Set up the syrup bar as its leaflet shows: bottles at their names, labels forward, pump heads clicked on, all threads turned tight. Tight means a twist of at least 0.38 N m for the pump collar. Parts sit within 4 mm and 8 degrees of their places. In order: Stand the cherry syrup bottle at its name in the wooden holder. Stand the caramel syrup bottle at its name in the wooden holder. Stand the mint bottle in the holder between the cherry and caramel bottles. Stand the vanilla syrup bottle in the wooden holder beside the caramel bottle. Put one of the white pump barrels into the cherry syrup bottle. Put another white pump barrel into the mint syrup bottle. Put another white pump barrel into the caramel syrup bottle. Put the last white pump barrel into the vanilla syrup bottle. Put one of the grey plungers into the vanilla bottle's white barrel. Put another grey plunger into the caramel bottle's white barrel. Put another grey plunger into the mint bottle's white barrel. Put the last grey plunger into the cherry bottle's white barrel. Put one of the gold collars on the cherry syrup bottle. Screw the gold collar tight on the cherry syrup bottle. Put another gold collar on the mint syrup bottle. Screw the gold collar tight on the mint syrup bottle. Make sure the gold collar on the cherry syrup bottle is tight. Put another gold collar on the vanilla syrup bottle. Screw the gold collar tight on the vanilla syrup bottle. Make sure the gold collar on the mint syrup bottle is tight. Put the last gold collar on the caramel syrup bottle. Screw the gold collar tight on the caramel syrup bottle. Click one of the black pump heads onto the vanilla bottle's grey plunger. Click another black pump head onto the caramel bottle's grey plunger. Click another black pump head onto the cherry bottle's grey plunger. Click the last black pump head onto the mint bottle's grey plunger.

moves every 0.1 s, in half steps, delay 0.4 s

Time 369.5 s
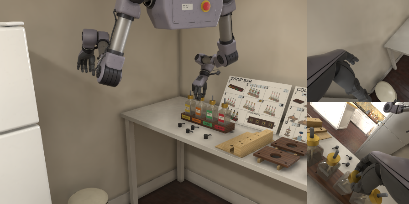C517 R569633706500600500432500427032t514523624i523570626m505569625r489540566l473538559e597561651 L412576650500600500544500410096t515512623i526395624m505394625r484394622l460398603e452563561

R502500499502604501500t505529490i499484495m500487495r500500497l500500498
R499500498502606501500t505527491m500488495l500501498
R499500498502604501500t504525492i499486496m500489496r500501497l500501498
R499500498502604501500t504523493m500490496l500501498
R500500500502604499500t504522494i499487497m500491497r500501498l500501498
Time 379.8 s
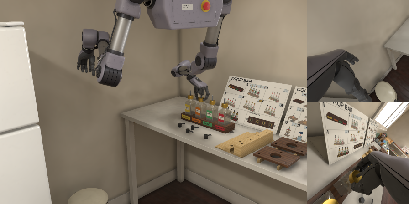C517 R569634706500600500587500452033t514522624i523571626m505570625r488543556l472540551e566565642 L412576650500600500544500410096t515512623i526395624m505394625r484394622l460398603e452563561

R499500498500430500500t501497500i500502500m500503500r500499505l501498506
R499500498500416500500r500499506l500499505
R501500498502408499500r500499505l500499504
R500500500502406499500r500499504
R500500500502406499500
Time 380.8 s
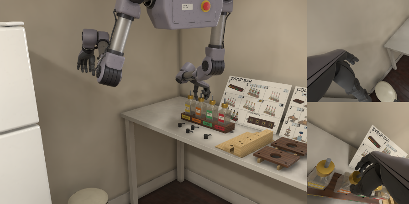C517 R569634706501600499581500559045t515517624i523576626m505577625r489540566l473537559e575568614 L412576650500600500544500410096t515512623i526395624m505394625r484394622l460398603e451563561

R499498502501462502500
R500498500
hold
hold
hold
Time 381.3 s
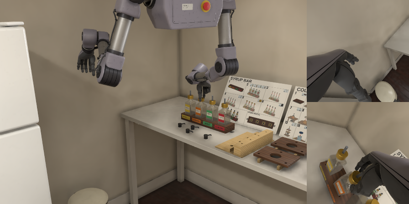C517 R569634706501600500524500597045t515517624i523576626m505577625r489540566l473537559e587566606 L412576650500600500544500410096t515512623i526395624m505394625r484394622l460398603e451563561

hold
R500502500
hold
R500502500
hold
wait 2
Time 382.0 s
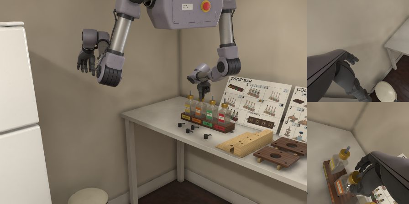C517 R569634706500600500522500598045t515517624i523576626m505577625r489540566l473537559e588566606 L412576650500600500544500410096t515512623i526395624m505394625r484394622l460398603e452563561

Rt500503500i500496500m500497500
Rt500506500i499492500m500493500
Rt500509500m500491500
R500500500500502500500t500510500i499494500m500495500
R498500501500508500500t500498500i500498499m500495500
R498500501500514500500t501506499i500494499m500496499
R500500500500530500500t502521494i499488497m500490496r500500498l500501498
R500500500500550500500t504536487i499482494m500485493r500500497l500500497
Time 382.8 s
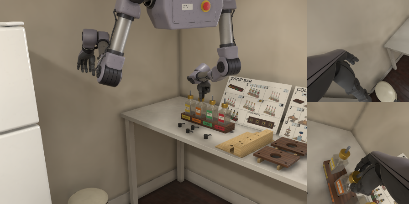C517 R569634706500600500522500597033t515522624i523570626m505570625r489540566l473537559e587566606 L412576650500600500544500410096t515512623i526395624m505394625r484394622l460398603e452563561

R500502500500578500500t505538485i498481494m500484493
R501500502500598500500t505538485i498479493m500483493r500500497l500500498
R501500502500610500500r500500497l500500498
R501500502499610498500t506537485l500500498
R500500500499592498500t506536486i498480494r500500497l500500498
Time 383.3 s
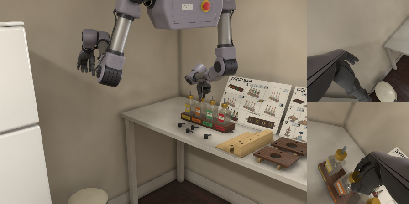C517 R569635706500600500549500587029t514523624i522568625m505567625r489540563l473538557e580567609 L412576650500600500544500410096t515512623i526395624m505394625r484394622l460398603e452563561

R500500500498572499500t506534487i498481494m500484493l500501498
R502500499498560499500t506533488i498482494m500485494r500501497l500501498
R500498500498554501500t508530490i499484495l500501498
R500498500498550501500t510528491i499485496m500486495
R502500499498548501500t511527492i499486496r500501499l500501499
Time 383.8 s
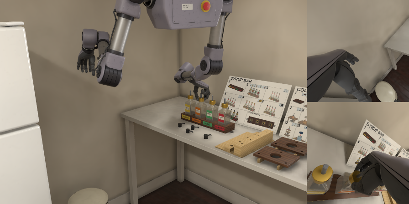C517 R569635706500600501597500522029t513524624i522568625m505568625r489540560l473537554e569568624 L412576650500600500544500410096t515512623i526395624m505394625r484394622l460398603e452563561

R500500500498544501500i499487496m500486495
R499498498500538500500t511526492r500501499l500501499
R499500496500524500500t511525493i499489497m500486495r500501499l500501499
R499500496498512501500t512527492i499489497m500485494
Rt512530490i499488496m500484493
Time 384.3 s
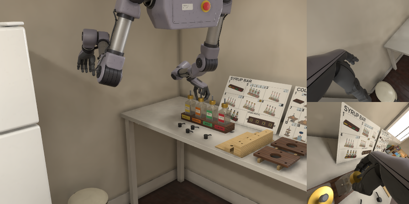C517 R569635706500600501597500474029t510523624i522567625m505569625r488541557l473539552e566566636 L412576650500600500544500410096t515512623i526395624m505394625r484394622l460398603e452563561

Rt513530490
Rt510523494i499491498m500487496
Rt503508499i500497499m500496499
R497500497500502500500t500499500i500501500m500500501
R497500497500500500500m500501500
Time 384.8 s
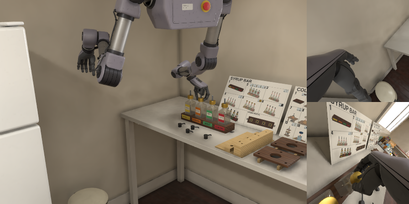C517 R570635706500600500591500458030t510523624i522566625m505570626r488543555l472540551e566565641 L412576650500600500544500410096t515512623i526395624m505394625r484394622l460398603e452563561

R498500499500498500500t501500500i500501500
R499500498500492500500t501500500m500501500
R499500498500484500500t500498500i500502500m500503500
R500500500500466500500t502494500i501508500m500506500r500499503l500499502
R500500500500448500500t503495500i501510499m500506499r500499505l500499504
R499500498500442500500t503497500i501506500m500503499r500499506l500499505
R499502498500442500500t502500500r500499506l500499505
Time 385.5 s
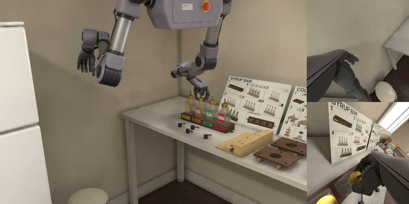C517 R569634706500600500592500461034t510521624i522569625m505571626r488543555l472540551e565565640 L412576650500600500544500410096t515512623i526395624m505394625r484394622l460398603e452563561

R500500500500442500500t502501500i500499500m500499500r500499505l500499504
R498500501500448500500i500499500r500499504l500499503
R500500500502468499500r500499502l500499502
R500500500502488501500
hold
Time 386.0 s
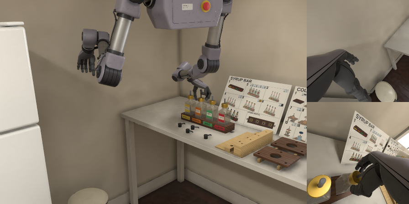C517 R569635706500600500600500507046t514516624i523577625m505577625r489541563l473539557e567567630 L412576650500600500544500410096t515512623i526395624m505394625r484394622l460398603e452563561

hold
Rt500501500i500498500m500498500
R500500500500502500500t500505500i500495500m500495500
Rt500508500i499492500m500492500
R498500501500504500500t500511500i499490500m500493500
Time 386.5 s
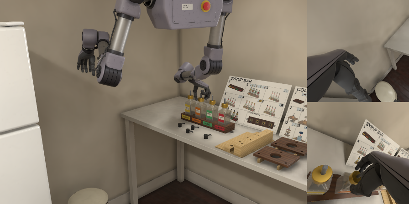C517 R569635706500600500596500527045t515517624i523576625m505576625r489540566l473537559e569568623 L412576650500600500544500410096t515512623i526395624m505394625r484394622l460398603e452563561

R500500500500508500500t500505500i500495500m500495500
R500500500500514500500t501505499i500497499m500497499
R500502500500530500500t502519495i499491497m500490496r500500498l500500498
R500500500500546500500t504533488i499484495m500484493r500500497
R500500500500548500500t506537485i499482494m500482492r500500497l500500497
R500500500498542501500t508537485i498481494m500481492r500500497
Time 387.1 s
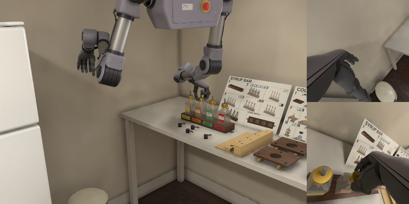C517 R569634706500600500597500523032t514522625i522569626m505570626r489540566l473537559e568568624 L412576650500600500544500410096t515512623i526395624m505394625r484394622l460398603e452563561

R501500498498542501500t511537486m500480492r500500497l500500498
R501500496498546501500t514536486r500500497l500500498
R501500496498546501500t517536487i499483495r500500497l500500498
R499500496498542501500t518533489i499486496m500483494r500501497l500501498
R497500497500526500500t520530490i499488496m500484494l500501498
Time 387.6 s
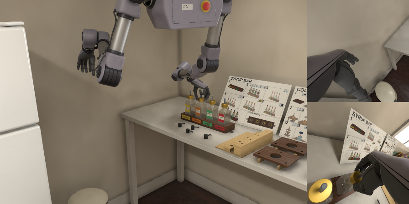C517 R569635706500600501600500490029t508525623i522567625m505569625r489540562l473537556e566567632 L412576650500600500544500410096t515512623i526395624m505394625r484394622l460398603e452563561

R497500497500512500500t520528491i499489497m500485495r500501498l500501498
Rt519526492i499489497m500487495r500501499
Rt518525493i499489497m500488496r500501499l500501499
Rt511519495i499491497m500492497
R501498504t504506499i500496499m500497499
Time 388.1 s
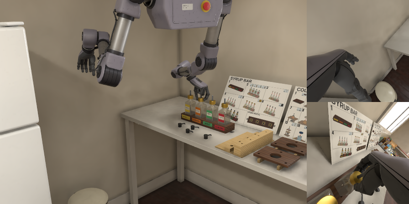C517 R570635706500600501591500459029t507524624i522567625m505569625r488541557l473538553e565565640 L412576650500600500544500410096t515512623i526395624m505394625r484394622l460398603e452563561

R501496504500502500500t499500500i500499500m500501500r500499500l500499501
R501496504500500500500t500499500i500500501
R501498502500494500500t501499500i500501500m500501500
R501498502500476500500m500501500
R500500500500456500500t501498500i500502499m500503500
R500500500500440500500t502494500i501506500m500507500r500500503l500500502
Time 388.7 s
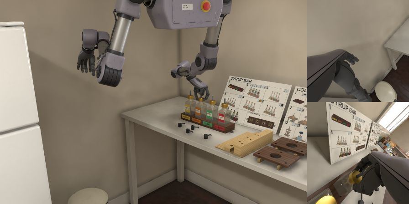C517 R569634705500600500591500458032t508522624i522569626m505569625r488542556l473539552e565565640 L412576649500600500544500410096t515512623i526395624m505394625r484394622l460398603e452563561

R499500498500436500500t504492500i501509500m500509500r500499505l500499504
R499500498500456500500t504494500i501506500m500506500r500499506l500499505
R500500500502482499500t503498500m500502500r500499506l500500504
Rt502500500l500500503
R499502498500500500500t501501500r500500503
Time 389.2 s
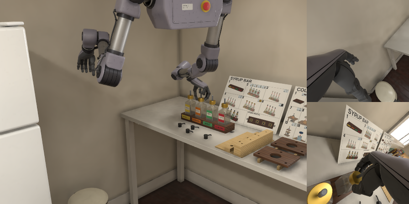C517 R569634706500600500600500492041t510518624i523574625m505575625r488541558l473538554e566567634 L412576650500600500544500410096t515512623i526395624m505394625r484394622l460398603e452563561

R499498498t501503500i500498500m500498500
R500478500t501505500m500498499
R500456500t501511499i500495500m500495499r500501498l500500499
R500436500500498500500t501500500i500499500m500499500r500500501l500500501
R500424500500492500500r500500501l500500501
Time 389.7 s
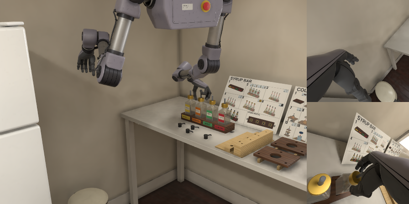C517 R569634706500600500600500506048t514515624i523578625m505578626r489540566l473537559e567567628 L412576650500600500544500410096t515512623i526395624m505394625r484394622l460398603e452563561

R500426500500482500500t500495501
R502444499500476500500
R500468500500482500500
R500490500499492498500
hold
